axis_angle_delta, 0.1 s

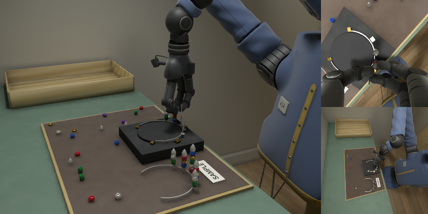R 511 -51 873, 0 0 -100, -67 -74 0, 0, tips 0 -12 159, 15 14 161, -15 1 156. Base. Camera 767 856 1262, -20 -91 -37, -98 22 0

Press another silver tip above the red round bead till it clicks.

position: 0.0 -0.1 -0.7; rotation: 0.02 0.98 -0.18 0.3; thumb: 0.0 1.5 -0.9; index: 0.0 -1.8 -0.8; middle: 0.0 -0.4 -0.3
base: 0.0 0.0 0.0
